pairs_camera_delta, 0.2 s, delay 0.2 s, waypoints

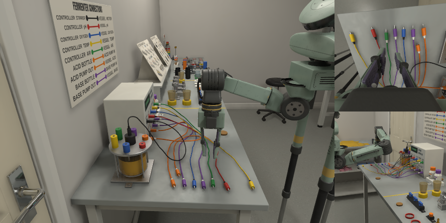R 147 136 776, 2 96 28, -99 -3 17, 24. Base. Camera 528, -4 -93 -37

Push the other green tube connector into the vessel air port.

position x=+4 y=+61 z=-14 rotation rx=-0.7 ry=-2.4 rz=-0.6 grip=-1 | base forward=+0 left=+0 turn_left=+0.0
